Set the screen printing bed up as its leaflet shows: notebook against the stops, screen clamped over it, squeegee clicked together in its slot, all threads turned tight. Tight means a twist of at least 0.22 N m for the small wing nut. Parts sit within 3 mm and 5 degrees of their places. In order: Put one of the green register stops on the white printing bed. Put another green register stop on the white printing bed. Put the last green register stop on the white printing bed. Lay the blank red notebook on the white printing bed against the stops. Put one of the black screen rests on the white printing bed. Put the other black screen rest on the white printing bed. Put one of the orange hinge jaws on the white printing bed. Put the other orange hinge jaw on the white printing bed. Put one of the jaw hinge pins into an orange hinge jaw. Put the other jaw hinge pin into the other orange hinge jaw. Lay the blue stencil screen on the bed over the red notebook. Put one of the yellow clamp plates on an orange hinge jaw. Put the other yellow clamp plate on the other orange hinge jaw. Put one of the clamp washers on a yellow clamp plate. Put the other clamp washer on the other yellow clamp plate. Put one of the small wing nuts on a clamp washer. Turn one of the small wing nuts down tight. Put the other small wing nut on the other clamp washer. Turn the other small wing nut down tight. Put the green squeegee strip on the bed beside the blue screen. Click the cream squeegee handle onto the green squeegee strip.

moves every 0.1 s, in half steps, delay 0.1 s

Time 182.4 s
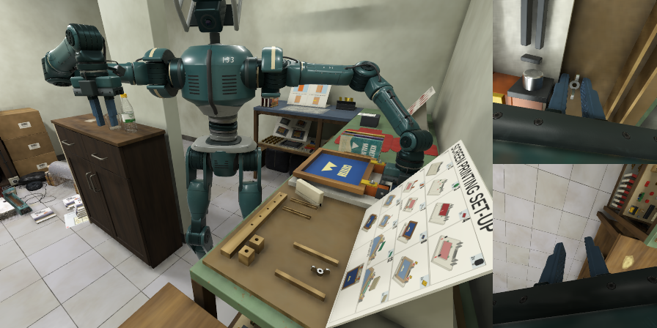C525 R400543408500600500600500491029e343508455 L623610406502600501583499444018e604515466

hold
hold
hold
L498464500
L498424500
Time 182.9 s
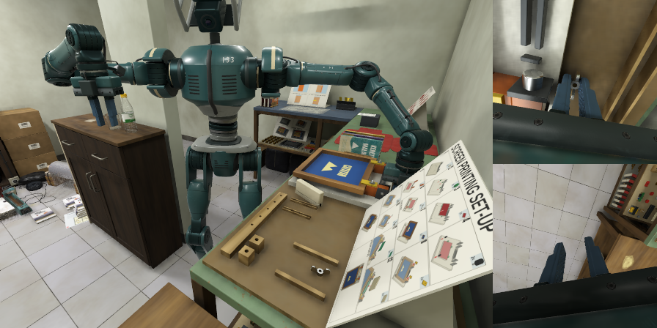C525 R400543408500600500600500491029e343508455 L623610406502600501583499444013e604515466

L500392500500498500500
L500378500500496500500
L500370500
L498372500500496500500e503498527
